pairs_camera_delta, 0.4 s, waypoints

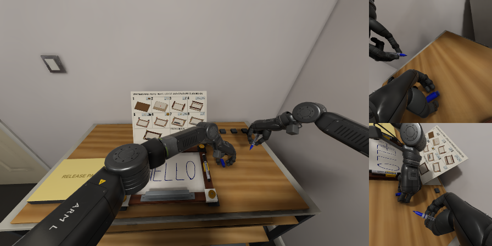R 322 87 568, -1 81 58, -72 -41 56, 6, tips 15 36 124, 23 57 125, 7 57 125, -10 43 56, -22 42 51. L 193 194 602, -1 81 58, -100 3 -5, 28, tips 15 -24 124, 24 -67 125, 7 -67 125, -10 -40 64, -21 -39 59. Base. Head -8 30. Camera 534, 1 -81 -58

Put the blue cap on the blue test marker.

R: position x=+0 y=+0 z=+0 grip=-6 thumb thumb_x=+3 thumb_y=+22 thumb_z=-9 index index_x=-2 index_y=-11 index_z=-5 middle middle_x=-1 middle_y=-10 middle_z=-5 ring ring_x=+0 ring_y=+0 ring_z=+0 little little_x=+0 little_y=+0 little_z=+0 | L: position x=-1 y=-16 z=-11 rotation rx=+0.0 ry=+0.0 rz=+0.0 grip=-13 thumb thumb_x=+0 thumb_y=-6 thumb_z=-1 index index_x=-1 index_y=+3 index_z=-1 middle middle_x=+0 middle_y=+2 middle_z=-1 ring ring_x=+0 ring_y=+0 ring_z=+1 little little_x=+0 little_y=+0 little_z=-1 | base forward=+0 left=+0 turn_left=+0.0 | head pan=-0.1 tilt=+0.0
